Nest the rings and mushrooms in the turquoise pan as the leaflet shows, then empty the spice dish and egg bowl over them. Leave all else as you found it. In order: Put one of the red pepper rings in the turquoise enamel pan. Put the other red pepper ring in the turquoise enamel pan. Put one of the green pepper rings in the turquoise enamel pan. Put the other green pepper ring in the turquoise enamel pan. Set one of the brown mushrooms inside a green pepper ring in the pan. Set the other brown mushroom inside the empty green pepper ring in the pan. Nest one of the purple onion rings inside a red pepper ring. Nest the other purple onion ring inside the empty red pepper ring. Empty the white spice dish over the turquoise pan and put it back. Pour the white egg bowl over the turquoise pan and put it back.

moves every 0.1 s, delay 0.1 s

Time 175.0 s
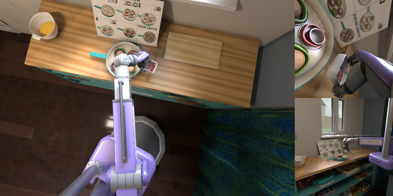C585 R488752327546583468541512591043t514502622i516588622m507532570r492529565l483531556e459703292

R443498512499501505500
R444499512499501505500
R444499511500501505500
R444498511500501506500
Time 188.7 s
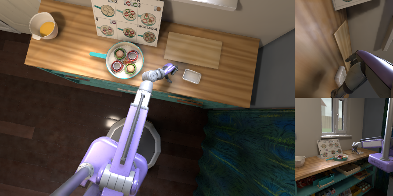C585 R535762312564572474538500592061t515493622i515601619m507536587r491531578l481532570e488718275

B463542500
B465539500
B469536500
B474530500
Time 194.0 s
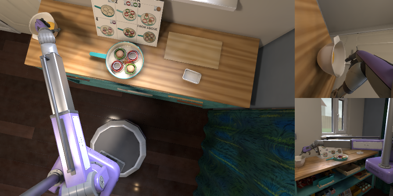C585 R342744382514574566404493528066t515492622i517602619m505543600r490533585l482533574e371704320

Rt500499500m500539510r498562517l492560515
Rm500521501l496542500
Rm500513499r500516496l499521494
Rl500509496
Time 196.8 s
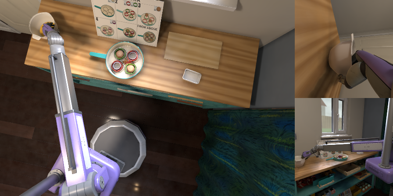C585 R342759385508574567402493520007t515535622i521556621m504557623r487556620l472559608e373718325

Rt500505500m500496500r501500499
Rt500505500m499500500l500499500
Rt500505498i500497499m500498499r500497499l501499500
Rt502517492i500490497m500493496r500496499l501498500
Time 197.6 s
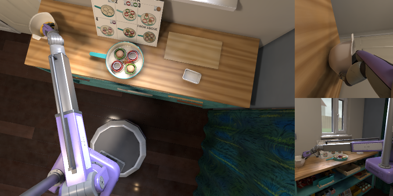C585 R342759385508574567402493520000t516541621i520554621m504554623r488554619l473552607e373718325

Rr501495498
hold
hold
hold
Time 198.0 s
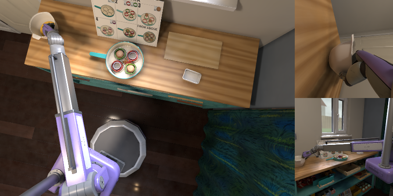C585 R342759385508574567402493520000t515541621i519554621m501553623r487553619l472551606e373718325

hold
R500497499m504487493
hold
hold
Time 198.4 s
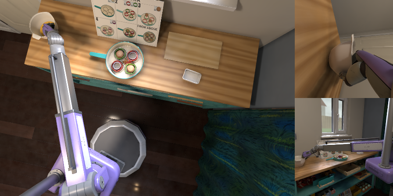C585 R342759385508574567402493520000t515541621i519554621m501553623r487553619l473551606e373718325

R501498499
R501497499500500501500
R501492499501500504500
R501486499502500507500
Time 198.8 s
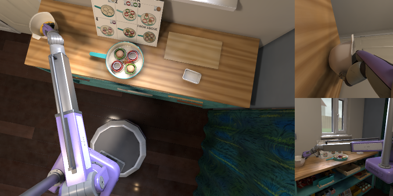C585 R342759385508574566402493520000t515541621i519554621m501553623r487553619l473551606e373718325

R502482498502500509500
R503480498502500508500
R506478497i501485494m504486492r501495498
R511478495501500503500
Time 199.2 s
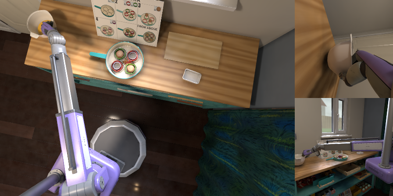C585 R342753385501573568403484519000t515540621i519553620m501553623r487554620l472551606e377715324

R521481490501500501500
R532486487500501500500t504533481i497489496m503486493
R538491485500501499500
R541493484500501499500
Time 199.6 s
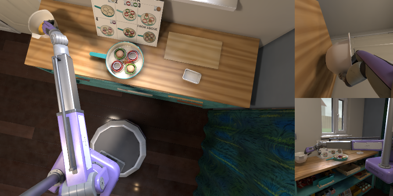C585 R350746382501573568403483520000t515539622i522551620m503553623r488555620l472551606e384710320

R541494484500501499500t505534480i500489495m501488493
R541495484500501499500
R541496484500501499500
R541496484500501499500m498490495
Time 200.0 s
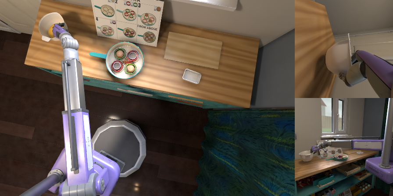C585 R367745376503573568403485521000t515540622i520552620m507552623r488556620l472551606e398707314

R541495484500501499500
R541495484500501498500
R541496484t505533481m498488494r501492497l501499500
R541496484500501499500
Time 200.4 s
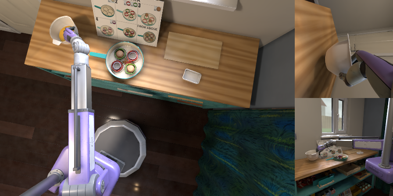C585 R385744370506573568403487522000t515540621i520552620m506553623r487556620l472551606e411706307

R541496484500502499500m501487493
R541495483500502499500t506533480m504486492
R541495484500501499500
R541496484500501499500
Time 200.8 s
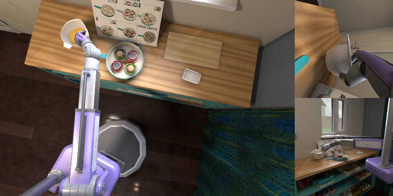C585 R402743364509573568403490524000t514540622i520552620m502553623r487556620l472551606e425705300

R542496484500501498500m501487493
R541496484500501498500
R541496484500501499500
R541496483500501499500
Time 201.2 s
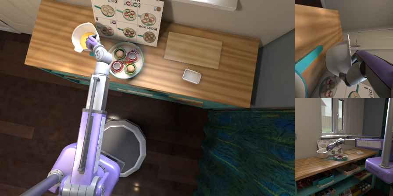C585 R419742358512572568403493525000t514540621i520552620m502553623r488556620l472551606e438703294

R541496484500501499500i500489496m503486492r500493497
R541496484500502499500
R542496484500502499500
R542496483500501498500i501488495m501487493r501494498
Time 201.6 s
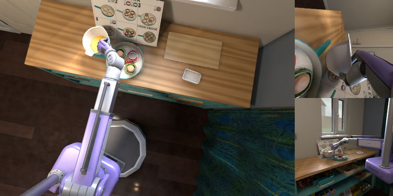C585 R438741351515572568404495527000t514540621i519552620m505553623r486556620l472550606e454702287

R541496484500501498500
R541496484
R541496484500501499500t507534480i500490496m504486492l500501500
R542496484500501499500
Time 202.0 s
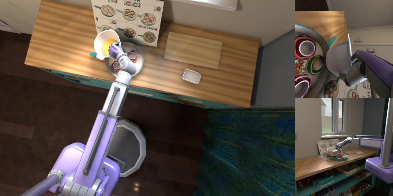C585 R453740345517572568404497527000t514540622i521552620m501552623r487555620l472550606e464701283

R541496484500502499500
R541496483500502499500
R542496483500501498500m501487492r501493497l501500500
R541496484500501498500
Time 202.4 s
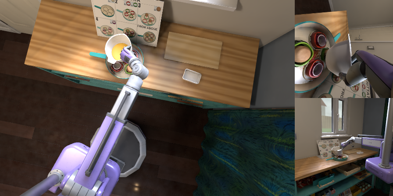C585 R471740339520571567404500529000t515540622i522552620m504553623r487556620l472551606e477700277

R541496484
R540496484500501499500t505533480i498490496m498489494
R538496485500501499500
R535496486500501499500
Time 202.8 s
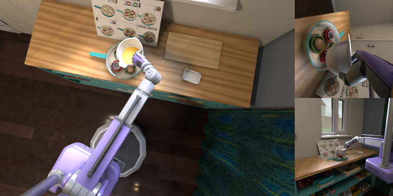C585 R488739333523571567405502530000t516540622i521552620m505553623r487556620l472551606e490699272

R530497488500501499500m504485492
R523497490
R516497492500501500500
R512497494
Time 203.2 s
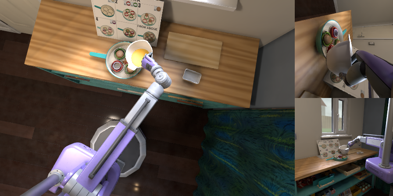C585 R500738329525570567405504531000t515540622i520553620m502552623r487555620l472551606e500698269

hold
R502498498
hold
Rm502486492r501495498l500499500
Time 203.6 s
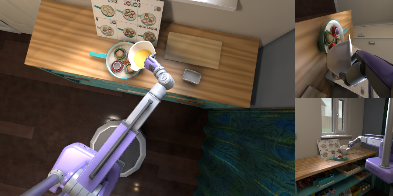C585 R504738328525571566405505531000t515540622i520553620m503552623r487555620l472551606e503698268

hold
Rm501487493
Rm499488494l501499500
R499499498m498489495r501493497
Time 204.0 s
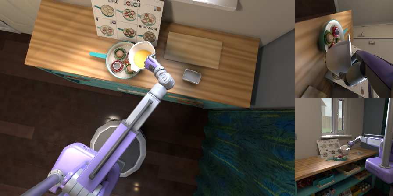C585 R504738327525571566405505531000t516540622i520553620m507552623r487556620l472550606e503698268

hold
Rm500487493
hold
Rm498488493
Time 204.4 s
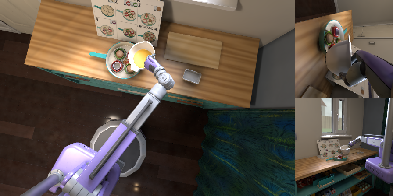C585 R504738327525571566405505531000t515540621i520553620m507553623r486556620l472550606e503698268

Rm496490495
R499497499501500500500m498488494
R499496499501500499500m503486492r501494498
R498495499500500496500
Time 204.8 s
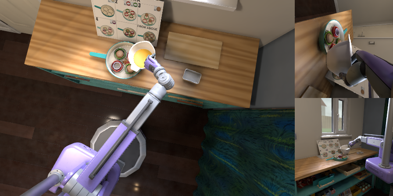C585 R503738327526570566405505531000t515540621i520553620m502553623r486555620l472550606e502698268

R496494499500500494500
R494493499500500493500
R493492499500500492500
R492492499500500491500
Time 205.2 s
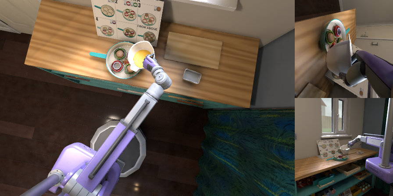C585 R502737328531568566406513531000t515540621i520553620m504553623r486555620l472550606e498696268

R491492499501500490500
R490492499501499490500
R490492499500500490500
R490493499500500490500
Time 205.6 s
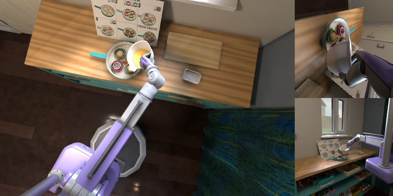C585 R499734328541563566409527531000t515540621i520553620m504553623r486555620l472550606e491693267

R490494499500500491500
R490495499500500491500
R490495499500500492500
R491495499500500492500
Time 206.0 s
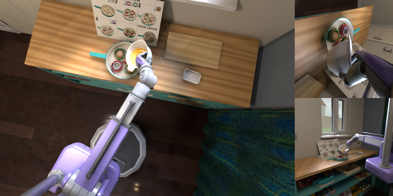C585 R495732328550557566414540531000t515540621i520553620m504553623r486556620l473550606e482690267

R492496499500500493500
R494496499500500494500
R495497499500500495500
R497497498500500496500
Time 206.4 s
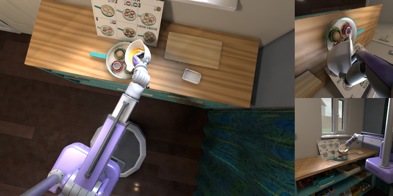C585 R492731328555551566418549530000t515541621i520553620m504553623r486555620l473550606e475690267

R498498498500501497500
R498498498500501498500
hold
hold
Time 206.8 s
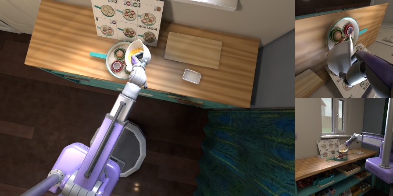C585 R491730328559549565422554531000t516541621i520553620m504553623r486555620l473550606e472689267

R500498499501500500500t504532481i500490496r501494498
R500498499501500499500
R499498499
R499498498500500499500
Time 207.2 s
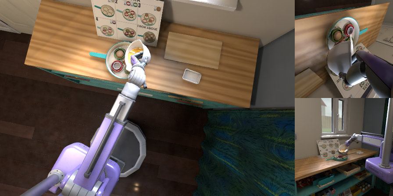C585 R491730328559548565422555531000t516541621i520553620m504553623r486555620l473550606e472690267

hold
Rr502493497
R500497499
R499497499500500500500
